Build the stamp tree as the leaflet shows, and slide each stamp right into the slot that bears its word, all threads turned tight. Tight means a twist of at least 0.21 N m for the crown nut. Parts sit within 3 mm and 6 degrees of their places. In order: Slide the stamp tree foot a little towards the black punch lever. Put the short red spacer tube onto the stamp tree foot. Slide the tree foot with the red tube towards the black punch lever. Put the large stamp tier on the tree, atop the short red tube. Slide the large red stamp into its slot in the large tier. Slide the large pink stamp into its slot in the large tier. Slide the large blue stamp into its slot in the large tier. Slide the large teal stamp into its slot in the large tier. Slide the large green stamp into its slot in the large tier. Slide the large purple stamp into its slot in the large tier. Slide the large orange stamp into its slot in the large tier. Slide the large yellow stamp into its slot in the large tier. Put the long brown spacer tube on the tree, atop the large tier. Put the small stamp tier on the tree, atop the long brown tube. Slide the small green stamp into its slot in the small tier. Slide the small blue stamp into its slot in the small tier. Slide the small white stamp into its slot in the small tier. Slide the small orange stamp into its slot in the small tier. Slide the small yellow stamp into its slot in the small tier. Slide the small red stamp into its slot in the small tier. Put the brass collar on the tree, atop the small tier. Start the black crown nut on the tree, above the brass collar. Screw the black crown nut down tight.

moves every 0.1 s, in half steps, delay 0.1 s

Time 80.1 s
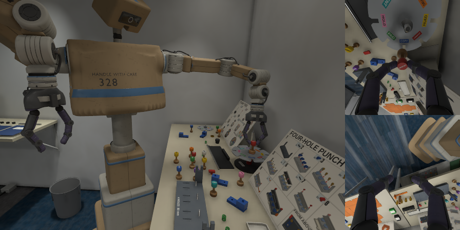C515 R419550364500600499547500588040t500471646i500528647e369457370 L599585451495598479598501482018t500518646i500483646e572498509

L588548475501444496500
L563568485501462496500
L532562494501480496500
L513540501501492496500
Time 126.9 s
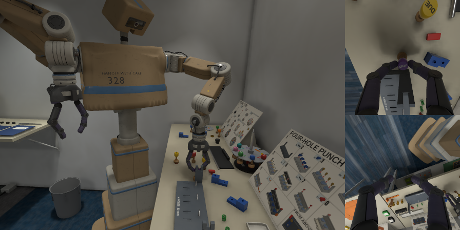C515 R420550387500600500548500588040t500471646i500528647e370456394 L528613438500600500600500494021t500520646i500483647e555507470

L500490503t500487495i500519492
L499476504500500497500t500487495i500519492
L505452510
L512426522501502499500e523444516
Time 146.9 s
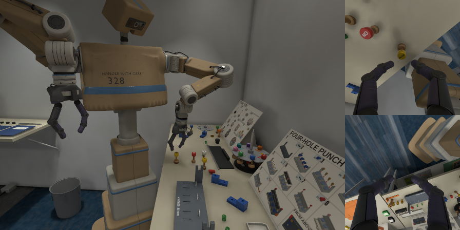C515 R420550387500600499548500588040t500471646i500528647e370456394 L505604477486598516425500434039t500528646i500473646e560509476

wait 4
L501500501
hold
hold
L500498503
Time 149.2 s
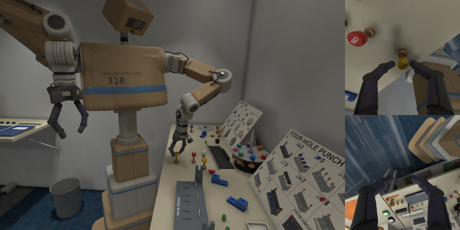C515 R420550387500600500548500588040t500471646i500528647e370456394 L506613477486598516425500434030t500522646i500476646e559515478

Lt500494500i500504500
Lt500494500i500504500
Lt500497500i500501500
Lt500495498i500507498
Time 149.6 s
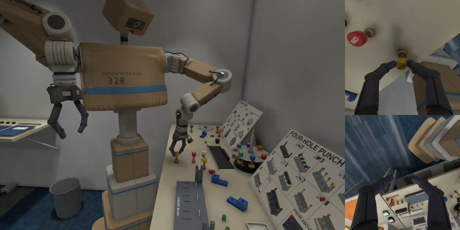C515 R420550387500600500548500588040t500471646i500528647e370456394 L506613477486598516425500434021t500517647i500479647e559515478

Lt500491496i500515495
Lt500487494i500521492
L499490501i500520492
L501478501500498500500t500487495i500520492
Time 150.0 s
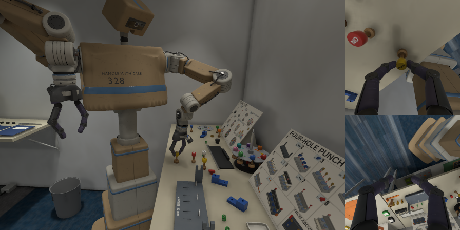C515 R420550387500600500548500588040t500471646i500528647e370456394 L506613477486598516425500434018t500515646i500481646e559515478

L510456498500492500500
L521430492500484500500
L543418483500468500500e538428538
L573424474500446500500e550428573
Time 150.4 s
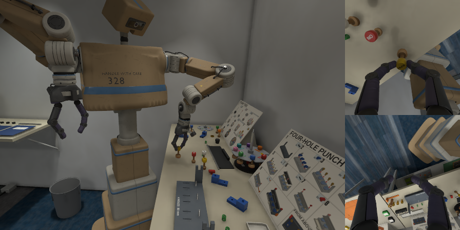C515 R420550387500600500548500588040t500471646i500528647e370456394 L509602475485598514431500428018t500515646i500481646e562509480

L593440466500430500500e549440594
L609456461501420501500
L614470458501416501500
L614476458500414500500
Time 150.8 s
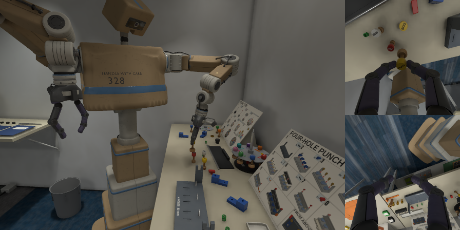C515 R420550387500600500548500588040t500471646i500528647e370456394 L529591468479598505476500403018t500515646i500481646e572496498

L616476463500414497500
L612476470501416499500
L614476474500414500500
L617476480499414499500
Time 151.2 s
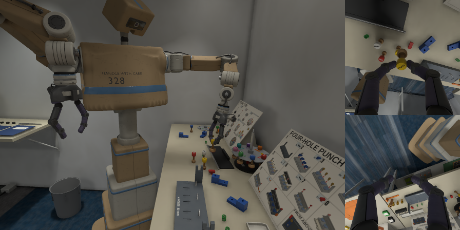C515 R420550387500600500548500588040t500471646i500528647e370456394 L557586459480598491545501411018t500515646i500481646e575494514

L618474487500414497500
L616474492500414497500
L613476501500416497500e500492508
L615476505500414497500e500490500
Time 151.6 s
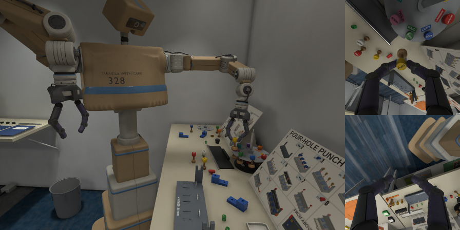C515 R420550387500600499548500588040t500471646i500528647e370456394 L579582457488598482585501448018t500515646i500481646e575494518

L616474509501414499500
L617476515501416499500
L615478516500416497500
L618482519501414496500
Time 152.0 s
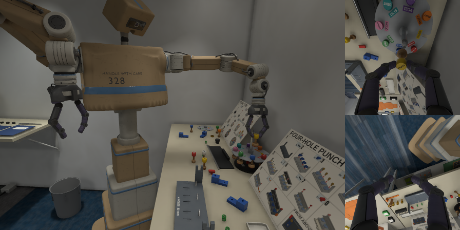C515 R420550387500600499548500588040t500471646i500528647e370456394 L605577459500598478600501508018t500515646i500481646e575492517

L608502518503420497500
L587534515501434499500
L568560511501448499500e471558392
L546582507501468496500
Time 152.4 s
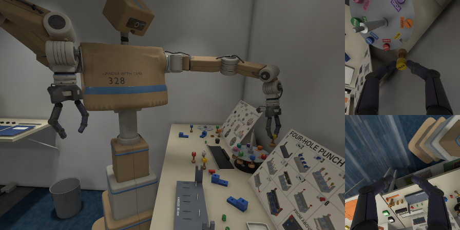C515 R420550387500600499548500588040t500471646i500528647e370456394 L627582463510598482581502559018t500515646i500481646e574496504

L521584501501486493500
L503574500
L496550499500502497500
L493526499
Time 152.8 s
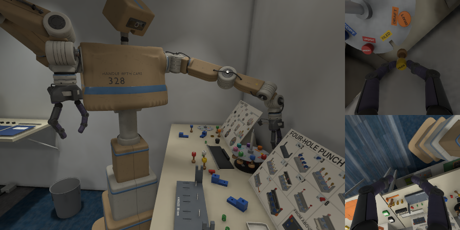C515 R420550387500600499548500588040t500471646i500528647e370456394 L632598463514598484574500567018t500515646i500481646e567512491

L492510500
hold
hold
hold
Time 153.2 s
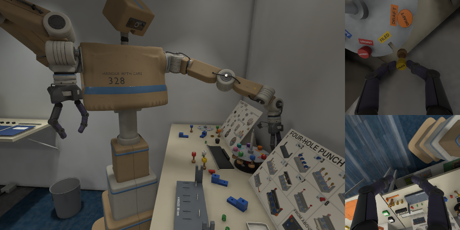C515 R420550387500600500548500588040t500471646i500528647e370456394 L632600463514598484575500566018t500515646i500481646e566515491

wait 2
L478506509499498499500
L460516514500498500500e520476535
L448508515e532470565
L452496511e527476571
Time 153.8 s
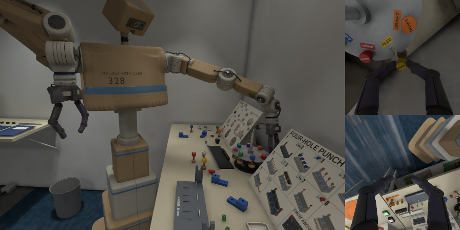C515 R420550387500600500548500588040t500471646i500528647e370456394 L629603464515598484574500567018t500515646i500481646e568513494

L462496509500502500500e515486552
L468502506e507496528
L479500502
hold
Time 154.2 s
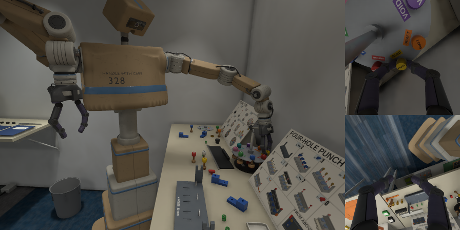C515 R420550387500600500548500588040t500471646i500528647e370456394 L621604466515598484575499567018t500515646i500481646e573509507

hold
hold
L495496506
L496496507
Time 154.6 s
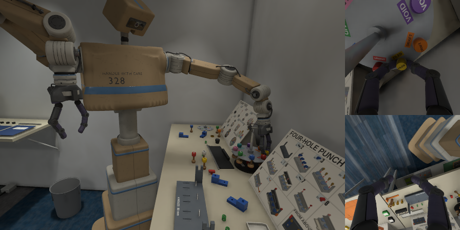C515 R420550387500600500548500588040t500471646i500528647e370456394 L621604465515598484575500567018t500516646i500481646e573509508

hold
hold
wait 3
Lt500493498i500510497
Lt500499500i500501500
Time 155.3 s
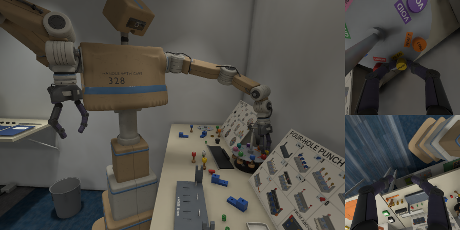C515 R420550387500600500548500588040t500471646i500528647e370456394 L621604466514598484575500567018t500516646i500481646e573509509

Lt500502500i500498500
L494494503t500504500i500496500
L493482502t500510499i500492500
L488468495499502501500t500510499
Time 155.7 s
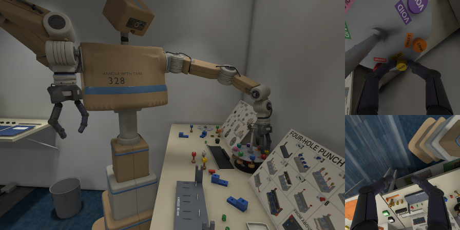C515 R420550387500600500548500588040t500471646i500528647e370456394 L621604466514598484575500567023t500518646i500479646e573509509

L471448481500508503500t500506500i500497500
L451430468503516503500t500501500
L429426453506522503500
L414430443504526504500
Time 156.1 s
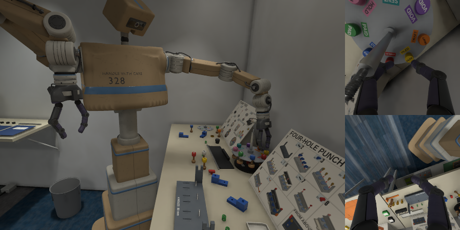C515 R420550387500600500548500588040t500471646i500528647e370456394 L615594462512598484578501562038t500527646i500473647e574503512

L405436435506530505500
L402440435507530504500
Re504504498 L398440439507530504500e492464447
L394438446507532504500e489446447
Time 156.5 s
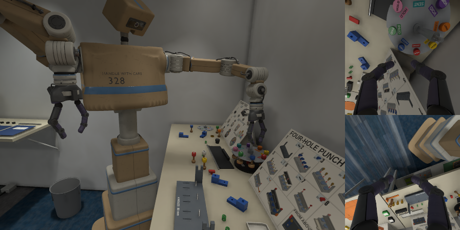C515 R420550387500600500548500588040t500471646i500528647e370457394 L594579448507599486590500543037t500527646i500473646e574496506

L392438461509532505500e487438450
L386438474509532505500e481430453
L382440489509532502500e477424460
L381438502509530502500e473420467
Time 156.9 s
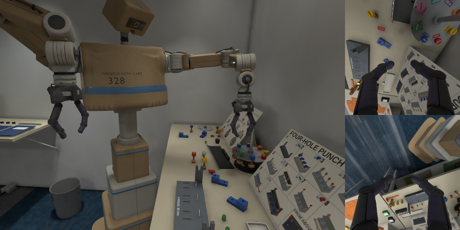C515 R420550387500600500548500588040t500471646i500528647e370457394 L575569441502599490597500523037t500527646i500473646e572485499

L382440511509530502500e472432469
L383442515509530502500e467438467
L389446515509528502500e463444463
L396448513509526502500e459444465
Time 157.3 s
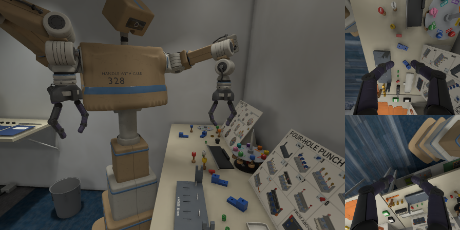C515 R420550387500600500548500588040t500471646i500528647e370457394 L550557442501600495600499502037t500527646i500473646e567470494

L418460512507520501500e462450470
L442472510506514503500e471464479
L471486505503508503500
hold
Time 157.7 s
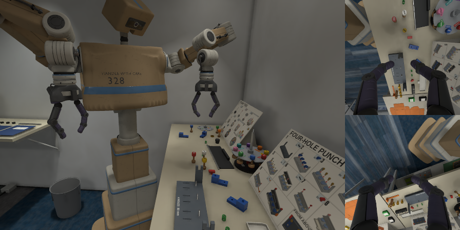C515 R419550387500600500548500588040t500471646i500528647e370457394 L534549444501600499599499487037t500527646i500473646e559460489

hold
hold
B500500501
B499499509
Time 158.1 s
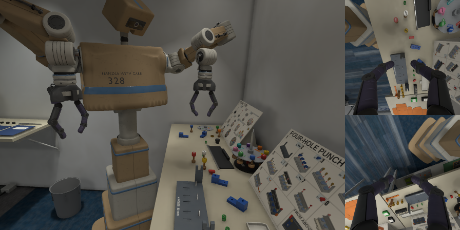C515 R420550387500600500548500588040t500471646i500528647e370457394 L533548444500600500599500486037t500527646i500473646e559460488

B498498525
L497496503 B497496541
B496494555
B495493565
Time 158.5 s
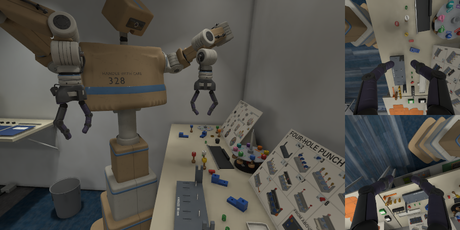C515 R425550386500600500542500591040t500471646i500528647e375457390 L534548451500600500600500492037t500527646i500473646e558460497

B495493567
L499498501 B496494566
B496495557
B497495545
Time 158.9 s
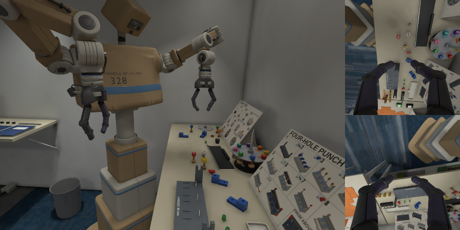C515 R444550387500600500522500598040t500471646i500528647e397457379 L537548473500600499599500513037t500527646i500473646e549460525

B498497529
B499499515
B501500514
B502501527
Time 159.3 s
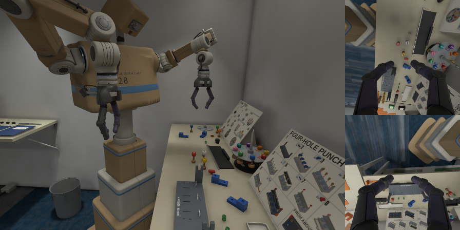C515 R451550388500600500514500599040t500471646i500528647e402457377 L537548480500600499598500521037t500527646i500473646e547460531

B504502544
B505503555
B506503564
B506504568
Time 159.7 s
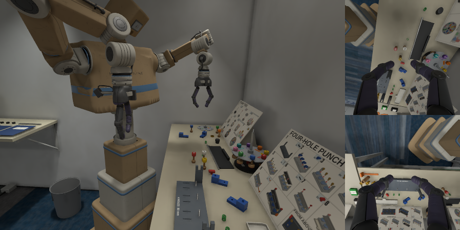C515 R464551390501600500503500600040t500471646i500528647e417457374 L539548492500600500595500532037t500527646i500473646e543460543

B505503564
B504503556
B503502541
B502501525
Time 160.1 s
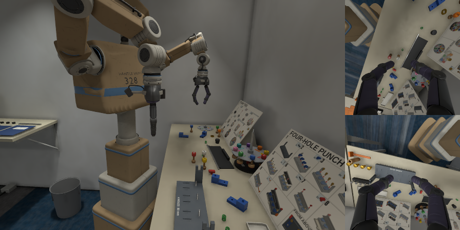C515 R487550399500600500483500599040t500471646i500528647e445457373 L540548513500600499587500550037t500527646i500473646e532460566

B502501512
B503501516
B506501530
B510501546
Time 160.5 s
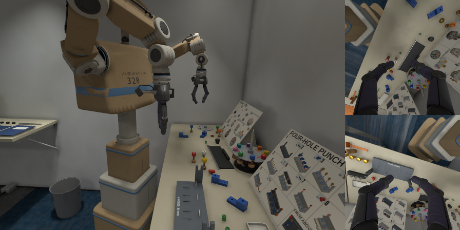C515 R492550401501600500479500598040t500471646i500528647e450457373 L539548518500600499584500554037t500527646i500473646e531460569

B512502558
B513503566
B513503567
B512503561
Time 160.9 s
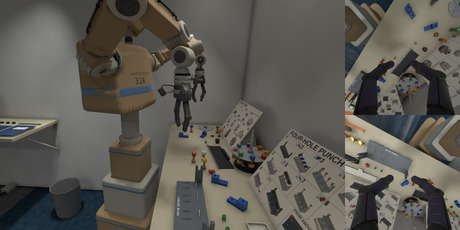C515 R511551410500600500463500593040t500471646i500528647e474457376 L539548533500600500574500567037t500527646i500473646e522460582

B510502552
B507501537
B504501519
hold
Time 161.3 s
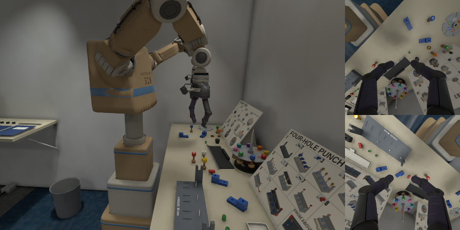C515 R526550422500600500450500586040t500471646i500528647e494457382 L536548548500600499564500577037t500527646i500473646e511460593

hold
B500500500
hold
hold
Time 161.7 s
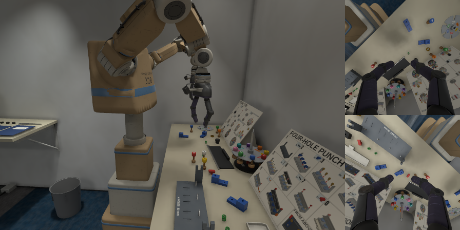C515 R527550423501600500448500586040t500471646i500528647e496457383 L535548549500600499563500578037t500527646i500473646e510460594

hold
hold
R496498496
R491508478497496503500
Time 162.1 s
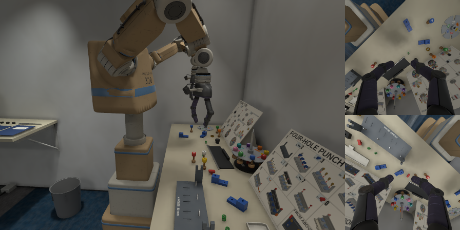C515 R527550422501600500449500586040t500471646i500528647e496457383 L535548549500600499563500578037t500527646i500473646e511460594

R485520454495490509500e503528479
R478534423492484514500e502538469
R472544401487480518500
R468550387484478518500
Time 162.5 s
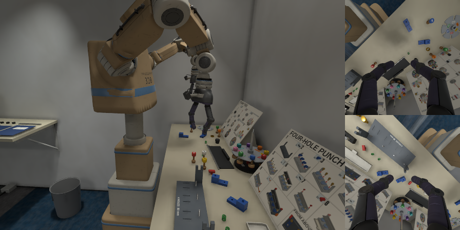C515 R524556410493600495441500581040t500471646i500528647e496461379 L535548549500600499563500578037t500527646i500473646e511460594

R468552387484478518500
R466552387481478518500
R466552387479476516500e507528493
R467552385479476516500e507540487
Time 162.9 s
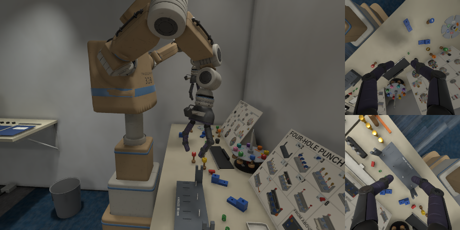C515 R516569383480596480427500569040t500471646i500528647e495469372 L535548549500600499563500578037t500527646i500473646e510460594

R468550387479478516500e505550483
R467552385478476515500
R467554385478476512500
R467554385476476511500
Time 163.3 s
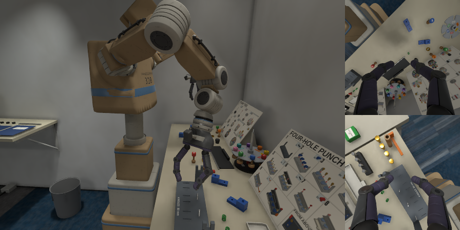C515 R510579361474590465418499557040t500471647i500528647e495477369 L535548548500600499563500578037t500527646i500473646e510460594

R467552388476476511500
R467552388475476510500
R468552390476476508500e478572477 Le503502497
R469550398478478507500e472572477
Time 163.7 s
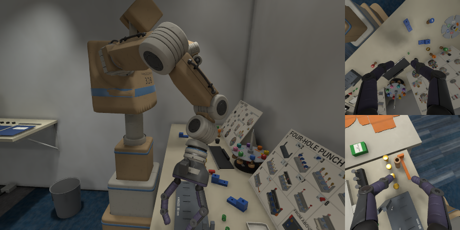C515 R504591336474581447410499543040t500471647i500528647e493489365 L535548548500600499563500578037t500527646i500473646e510460594

R472548412479480505500e472566483
R482536440485486502500e477554490
R490522466490492499500e487534496
R495512487e491522498
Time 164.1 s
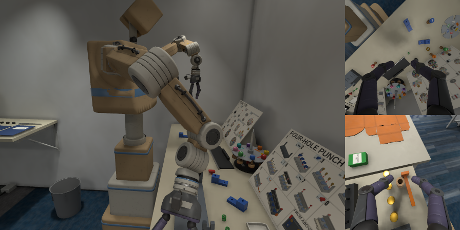C515 R499600319477573435406499533040t500471647i500528647e487503361 L535548548500600500563500578037t500527646i500473646e510460594

R500504497e496512499
R500500500499498499500e496506499
R499498501e496508499
hold
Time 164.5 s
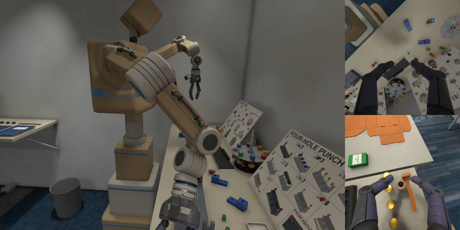C515 R499602318478572434405500531040t500471647i500528647e485506360 L535548548500600500563500578037t500527646i500473646e510460594

hold
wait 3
R499496504
hold
R499496504
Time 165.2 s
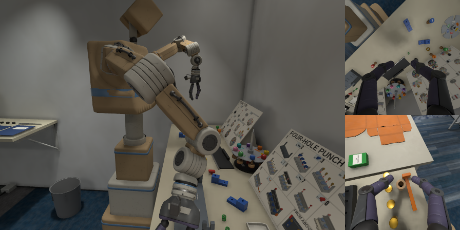C515 R499602318478572434405500531040t500471647i500528647e485506360 L535548548500600500563500578037t500527646i500473646e510460594

hold
hold
R503514508
R508530512e512534516
R506536511
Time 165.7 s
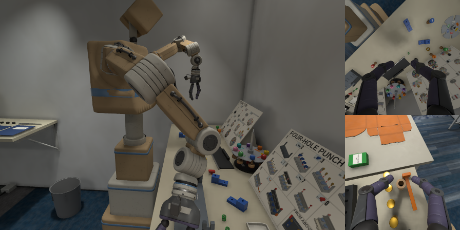C515 R499603319478572434405500531040t500471647i500528647e486507360 L535548548500600500563500578037t500527646i500473646e510460594

R500530506
R500518503e503518508
R497506503e496512502
Re497506500
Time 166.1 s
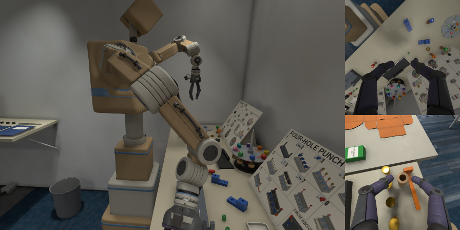C515 R500610320478572434405500531040t500471647i500528647e487514363 L535548548500600500563500578037t500527646i500473646e511460594

hold
R499496501
hold
Rt500505500i500495500
Rt500507498i500492498
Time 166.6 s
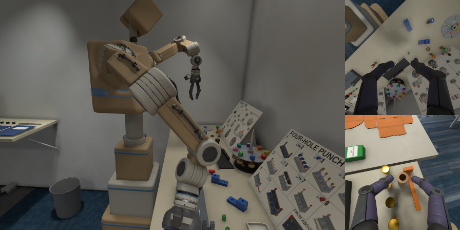C515 R500610320478572434405500531040t500471647i500528647e486514363 L535548548500600500563500578037t500527646i500473646e511460594

R499496501t500504500i500496500
Rt500507498i500491498
Rt500513496i500482494
Rt500499501i500501501
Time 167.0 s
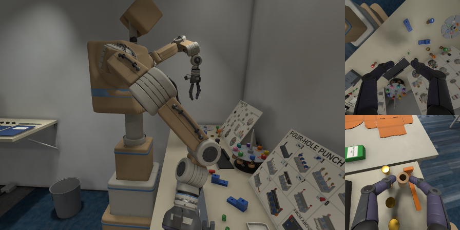C515 R500610320478572434405500531024t500480645i500520645e487514363 L535548548500600500563500578037t500527646i500473646e511460594

Rt500495502i500506502
Rt500494501i500507502
Rt500497500i500504501
Rt500505500i500495500
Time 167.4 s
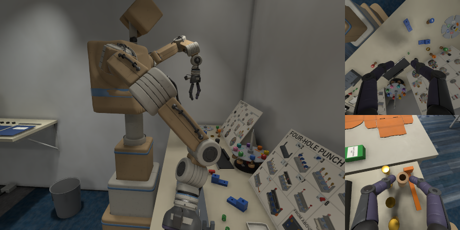C515 R500610320478572434405500531031t500476646i500523647e487514363 L535548548500600500563500578037t500527646i500473646e511460594

Rt500505499i500495499
Rt500504500i500495500
Rt500503499i500496499
Ri500496499
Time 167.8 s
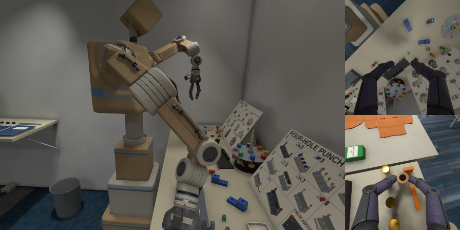C515 R500610320478572434405500531023t500480646i500519647e487514363 L535548548500600500563500578037t500527646i500473646e511460594

Rt500503499i500496499
hold
hold
R499482501
